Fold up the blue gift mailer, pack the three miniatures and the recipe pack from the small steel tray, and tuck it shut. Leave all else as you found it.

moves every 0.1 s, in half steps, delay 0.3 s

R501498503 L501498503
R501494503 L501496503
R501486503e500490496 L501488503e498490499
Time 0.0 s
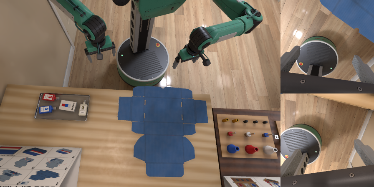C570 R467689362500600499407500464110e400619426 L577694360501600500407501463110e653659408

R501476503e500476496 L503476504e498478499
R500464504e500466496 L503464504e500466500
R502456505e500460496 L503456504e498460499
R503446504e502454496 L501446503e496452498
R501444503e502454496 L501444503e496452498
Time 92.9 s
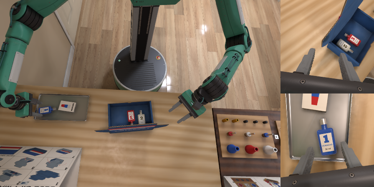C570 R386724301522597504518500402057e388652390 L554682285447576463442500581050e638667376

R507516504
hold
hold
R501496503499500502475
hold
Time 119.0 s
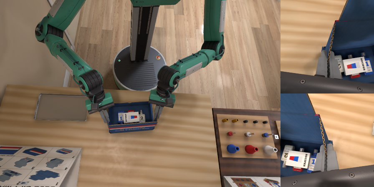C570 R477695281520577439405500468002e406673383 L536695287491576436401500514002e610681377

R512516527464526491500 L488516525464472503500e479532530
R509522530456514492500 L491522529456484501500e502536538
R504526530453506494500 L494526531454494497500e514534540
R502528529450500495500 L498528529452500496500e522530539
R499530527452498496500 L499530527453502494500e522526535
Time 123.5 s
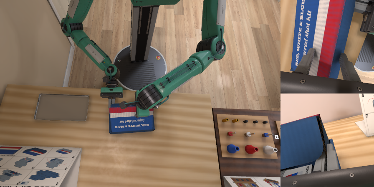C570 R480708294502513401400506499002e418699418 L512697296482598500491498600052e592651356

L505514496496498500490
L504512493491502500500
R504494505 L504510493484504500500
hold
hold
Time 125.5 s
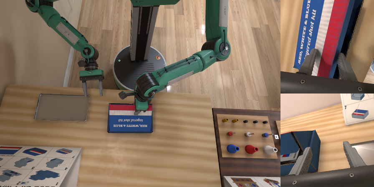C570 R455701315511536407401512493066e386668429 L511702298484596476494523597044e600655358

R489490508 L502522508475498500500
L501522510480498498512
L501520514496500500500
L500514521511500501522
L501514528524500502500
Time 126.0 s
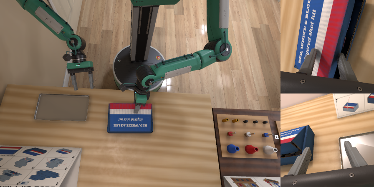C570 R447695320513549414401514493070e373636424 L511708300485589456494543590046e605660361

L501508528531500501523
L499512534537500502500
L499514534537500504500
L499522527530500503500
L500524516521500500500
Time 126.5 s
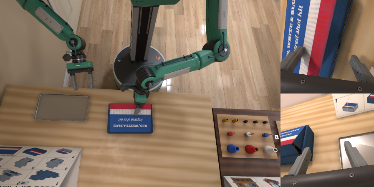C570 R446695320513549414401514493070e373636424 L511711305484594470494529595101e604662362

L501526510513500501500
L501524507
L502514505
hold
L503502504503500499500
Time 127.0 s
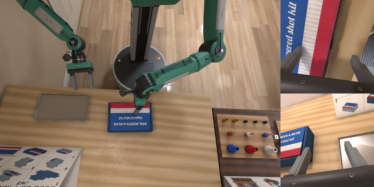C570 R446695320513549414401514493070e373636424 L511717310483598489493510599100e601664362

hold
hold
L501502503502500501500
L503500504
L503488504
L504470505502500501505
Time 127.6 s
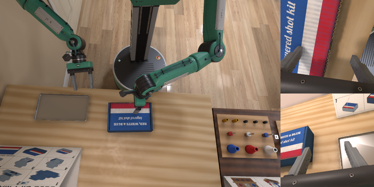C570 R446695320513549414401514493070e373636424 L511718310483598490494509599100e600664363

L509450505
L516440509500498500504
L532428513497494501500e535472490
L549420518495488502500
L568424522492480502500
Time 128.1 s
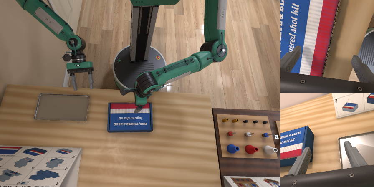C570 R446695320513549414401514493070e373636424 L512711311482598490493509599110e602663362

L578434525492474502500
L580446524492472502500
L572456522492474502500
L550472516495482502500
L529486509497490501500
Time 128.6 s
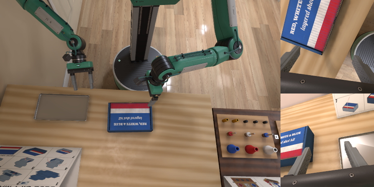C570 R446695320513549414401514493070e373636424 L527692315483597481477515596110e617658362

L518492505497494501500
L518494505
L512494507499498502500
L506496506500498500500
hold
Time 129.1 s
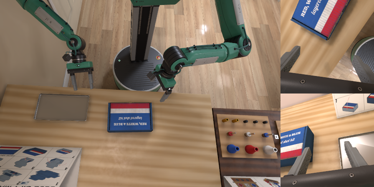C570 R446695320513549414401514493070e373636424 L537687318484596475465518592110e628658366

hold
hold
hold
hold
hold
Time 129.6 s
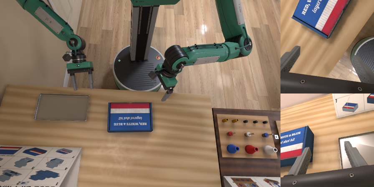C570 R446695320513549414401514493070e373636424 L538687318485596475464518592110e629658366

hold
hold
hold
hold
hold
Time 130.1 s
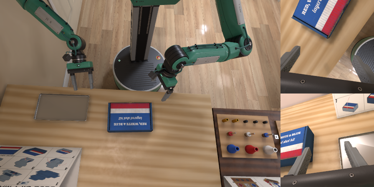C570 R446695320513549414401514493070e373636424 L538687318485596475464518592110e629658366

hold
hold
hold
hold
hold
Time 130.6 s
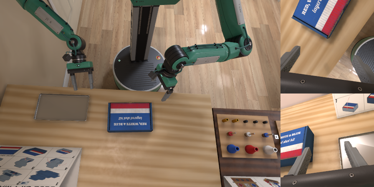C570 R446695320513549414401514493070e373636424 L538687318485596475464518592110e629658366

done
